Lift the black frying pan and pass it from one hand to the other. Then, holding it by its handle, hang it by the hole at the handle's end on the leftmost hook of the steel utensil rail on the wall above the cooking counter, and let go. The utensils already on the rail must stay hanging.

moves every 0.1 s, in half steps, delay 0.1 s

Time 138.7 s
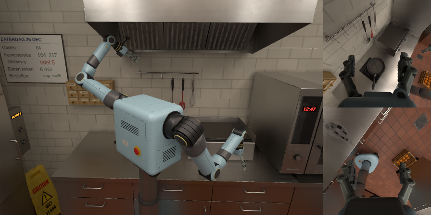C519 R620692520499600499568500427104e566661469 L452536630567559545552505415104e378564568

hold
L501502502
L508514507497500503500
L517534518494498507500
L528558531490498511500
L538584544488498517500
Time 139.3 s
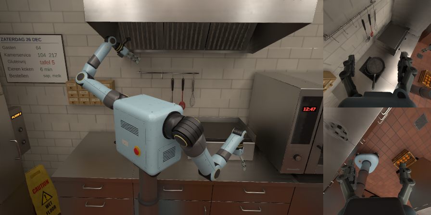C519 R620692520500600499568500427104e566661469 L454541632565562544553505415104e380565571

L546610552484496523500
L550636552483496525500
L549662548480496529500
L544684544479496532500
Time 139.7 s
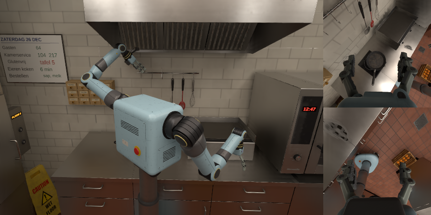C519 R620692520500600499568500427104e566661469 L462561641555574538554503416104e384568578

L536704534478494534500
L524716520479494536500
L509724505482496537500e529584535
L490724493484496538500e520594524
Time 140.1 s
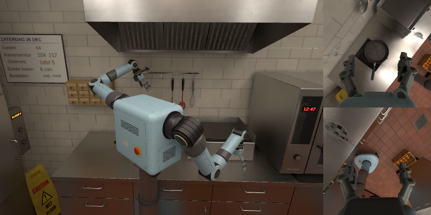C519 R620692520500600499568500427104e566661469 L470602649535590527556503417104e391579588

L473720484488498536500e517592514
L455708474492500539500
L440690466493502538500
L430668462497504537500
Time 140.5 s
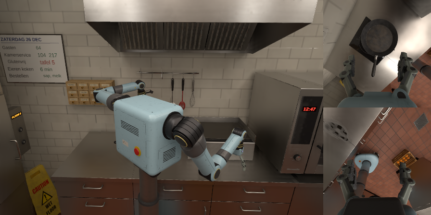C519 R620693520499600499568500427104e566662469 L466647647510598518555510417104e395599591

L422648459499506536500
L421628457502508532500
L425608457500510529500e485536472
L432586461500508524500
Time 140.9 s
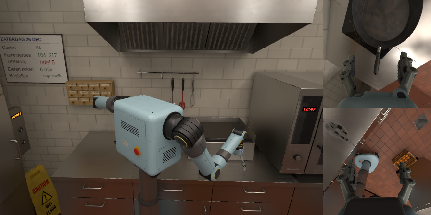C519 R620692520499600499568500427104e566662469 L451679639486598517548522415104e392608587

L442568465498506521500
R499500498 L454550471499506516500
L468534477498504510500
L481516487500502504500
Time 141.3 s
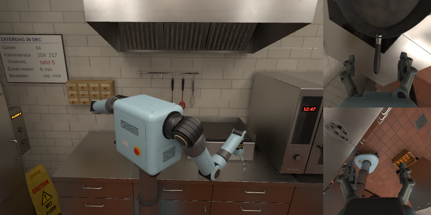C519 R620692520499600499568500427104e566661469 L438694631473595517540528412104e389615582

L493506494
hold
hold
hold
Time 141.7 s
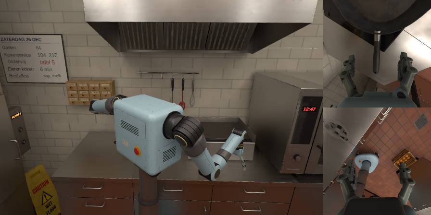C519 R620692520499600499568500427104e566661469 L436697630471594518538528412104e389614582

L496508500500500500488
L490518502500500500460
L481534507
L476546509500500500460
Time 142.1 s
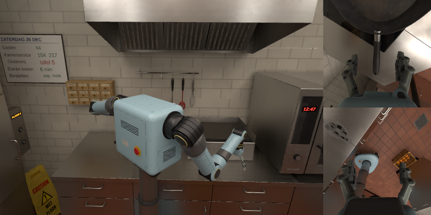C519 R620692520499600499568500427104e566661469 L435699630471594518538528412088e388616581

L476552509500498500467
L478548510503498501479
L484542509503500501500
L488538508
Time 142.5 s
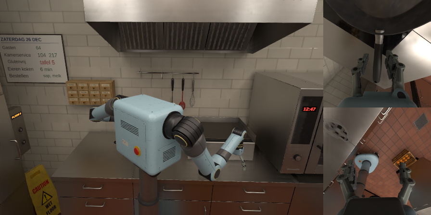C519 R620692520499600499568500427104e566661469 L430709632470594517539528412046e389626575

L492528506
L493518503
L496508502
hold
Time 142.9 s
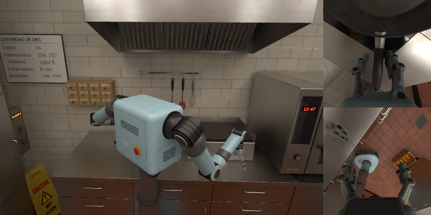C519 R620692520499600499568500427104e566661469 L428715633470594517538528412046e391633572

hold
L500498500500500500466
hold
hold
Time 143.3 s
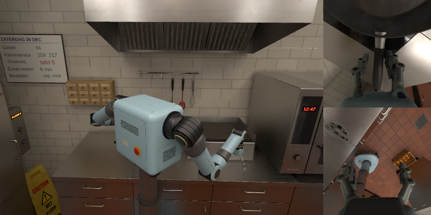C519 R620692520499600499568500427104e566661469 L428715633470594517538529412043e391633572

hold
hold
hold
hold
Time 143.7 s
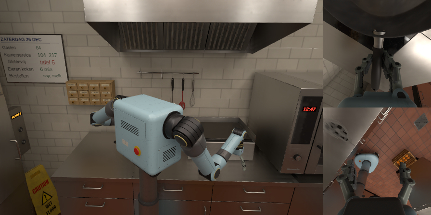C519 R620692520499600499568500427104e566661469 L428715633470594517539529412022e391633572

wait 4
L501496497
hold
hold
L500498500
L501498497
L503498492499496498500
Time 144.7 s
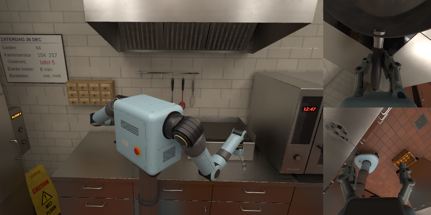C519 R620692520499600499568500427104e566661469 L428715633470594518539529412022e391633572

L505498482499490498500
L510496469497480499500
L515498456497472497500
L521498451496468495500
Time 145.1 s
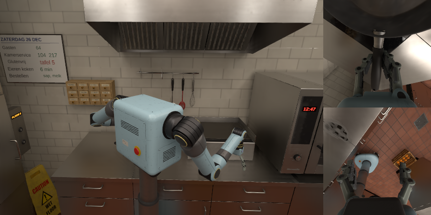C519 R620692520499600499568500427104e566661469 L429715629469594514547528416022e390634571

L525498449496468495500
L528496450496466495500
L530498451497466495500
L533498456497466495500
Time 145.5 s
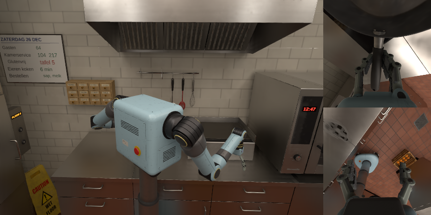C519 R620692520499600499568500427104e566661469 L435715617469595504568525431022e392639568

L535498457497468493500
L539498460497468493500
L538498463498468492500
L540498466498468492500
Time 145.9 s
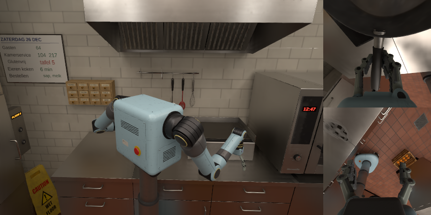C519 R620692520499600499568500427104e566661469 L442715610471596496581523446022e395644566

L538498472498470492500
L530498480499476494500
L520498486499484494527
L510498493
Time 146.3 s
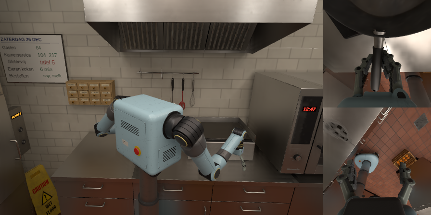C519 R620692520499600499568500427104e566661469 L448715605474596490590521463022e399649564

hold
L499500498501500497500
hold
L500500500
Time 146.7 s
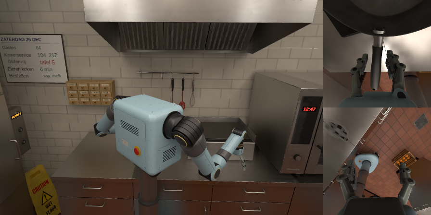C519 R620692520499600499568500427104e566661469 L449715604476597490592519465050e399649564

hold
hold
L500498500497500497500
L500494500492500493507
L499490503486498484500
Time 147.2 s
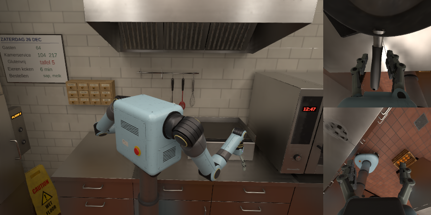C519 R620692520499600499568500427104e566661469 L449715604478597488592517464050e399648564

L499488503482498475509
L499488503479496472500
L499488503478496471500
L499490503479494468500
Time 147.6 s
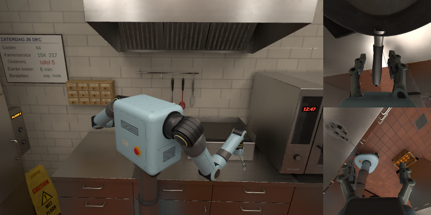C519 R620692520499600499568500427104e566661469 L449713605494597476594497465060e393638570

L498492501481492467500
L497496499481492467500
L496498500482492466500
L496500500484490465500
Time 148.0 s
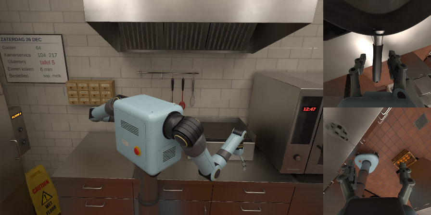C519 R620692520499600499568500427104e566661469 L449711606517592464592472472060e388626575

L496500502485488467500
L498500501487488466500
L497500499489488466500
L497502497489486467500
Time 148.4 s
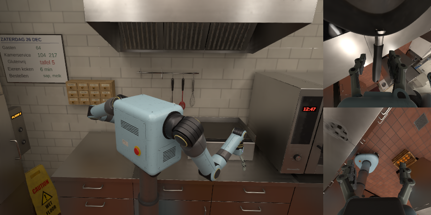C519 R620692520499600499568500427104e566661469 L448711606541581458584448483060e387622575

L497502497489484467500
L497502499491484467500
L497502499494484468500
L497500499494482468500
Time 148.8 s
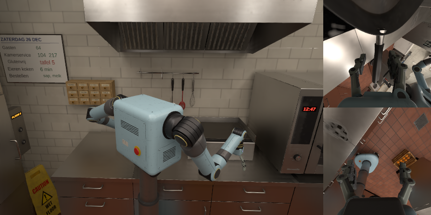C519 R620692520499600499568500427104e566661469 L448712606563566459570429495060e385625572

L497500497494482468500
L497502497497480469500
L499502498497480470497
L497502497497478470500
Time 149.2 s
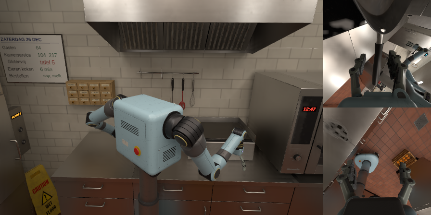C519 R620692520499600499568500427104e566661469 L447712605581548467553415506060e385631567

L497500497499478470493
L494500496500478471500
L495500498501480473500
L497500497500484480500
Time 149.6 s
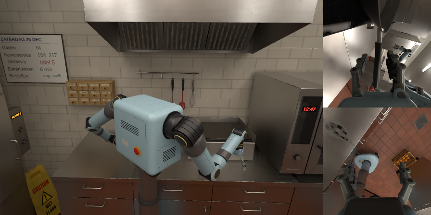C519 R620692520499600499568500427104e566661469 L446712605593530480533406512052e386638561

L497500499500488487500
hold
L500500500499498498497
L502500499500500500500
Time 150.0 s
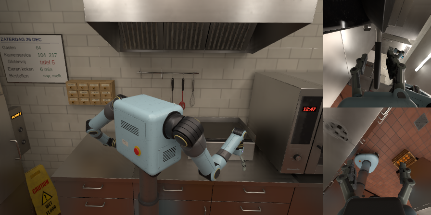C519 R620692520499600499568500427104e566661469 L446712605597522487524404514050e387641558

hold
hold
hold
L504500500499500498500
L512500501498500496497
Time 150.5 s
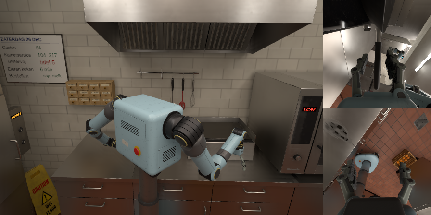C519 R620692520499600499568500427104e566661469 L446712605597522487524404514049e387642558

L522502501497500495500
L527504501497500493497
L525502502497498493500
L516502501497498495500
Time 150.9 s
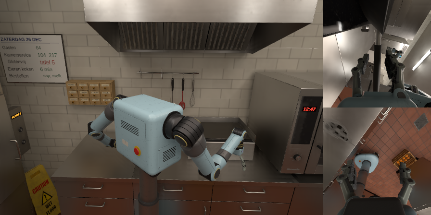C519 R620692520499600499568500427104e566661469 L450713605598517487519403516045e390645557

L507500501
hold
hold
L502500499500500500460
L500500500500500500460
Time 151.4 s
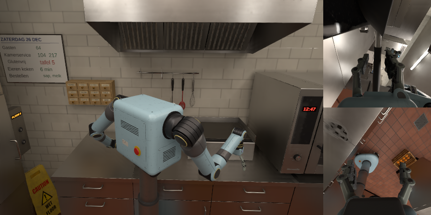C519 R620692520499600499568500427104e566661469 L452713605598516487518403517045e392647557

L499500498500500500460
L499498498500500500467
hold
hold
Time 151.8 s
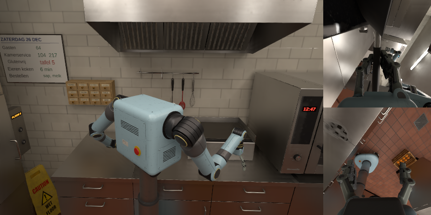C519 R620692520499600499568500427104e566661469 L452713605598515488517403517017e392647557

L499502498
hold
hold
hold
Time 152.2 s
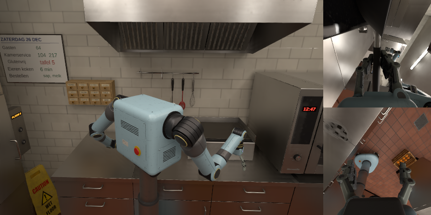C519 R620692520499600499568500427104e566661469 L452713605598514488516403516016e392647557

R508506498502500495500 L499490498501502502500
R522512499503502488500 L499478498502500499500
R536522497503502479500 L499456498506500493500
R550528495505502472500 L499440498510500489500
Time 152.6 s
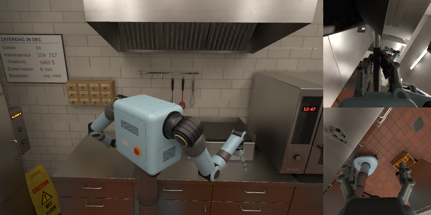C519 R623694521505600501568497427104e565662468 L452711605598514488516403516016e391646557

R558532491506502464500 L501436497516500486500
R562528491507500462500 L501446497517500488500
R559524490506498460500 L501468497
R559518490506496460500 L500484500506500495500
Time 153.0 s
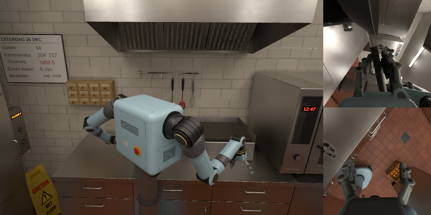C519 R634700519528596504565484426104e562665465 L452700605599510489511401510024e384637558

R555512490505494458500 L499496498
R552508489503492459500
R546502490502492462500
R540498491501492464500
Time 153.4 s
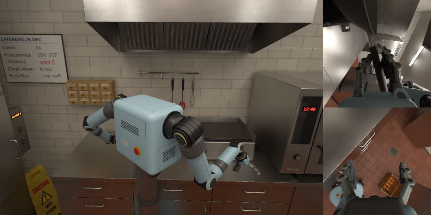C519 R645703518552585508562469428104e558668460 L452699605599509490509401509025e383636558

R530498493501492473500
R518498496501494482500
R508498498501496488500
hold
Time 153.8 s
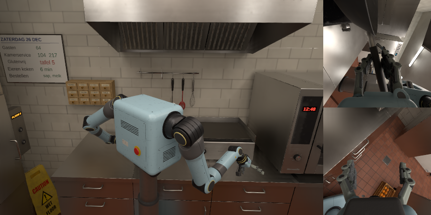C519 R650703517565575512559459431104e556670456 L452699605599509489510401510024e383636558

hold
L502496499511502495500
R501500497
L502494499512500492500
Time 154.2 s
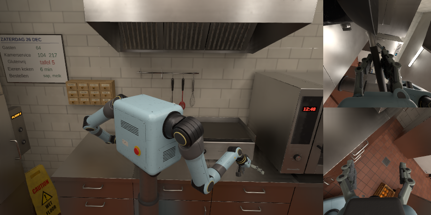C519 R650703517566574512559459431104e555670456 L452700605599509489510401511023e383636559

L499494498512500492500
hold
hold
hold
